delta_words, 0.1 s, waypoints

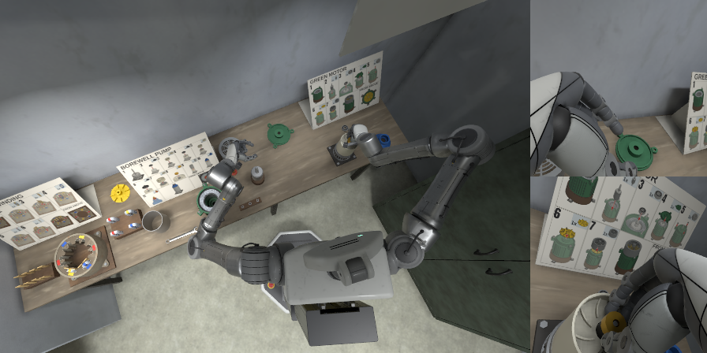R 402 1256 549, -1 100 0, 10 0 99, 18, tips 15 31 134, 27 65 135, 7 66 135, -11 47 60. L -67 1147 453, 73 64 24, 32 0 -95, 21, tips 14 -25 134, 17 -77 135, 7 -47 80, -11 -44 71. Base. Camera 1436, -1 96 28, 100 1 0

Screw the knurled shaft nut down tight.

R near 2 cw 22 tipright 1 close 15t503534487i496483493m499485492r500499500 L right 0 tipaway 0 open 1t500500500i500501500m500500500r500500500 B500500501
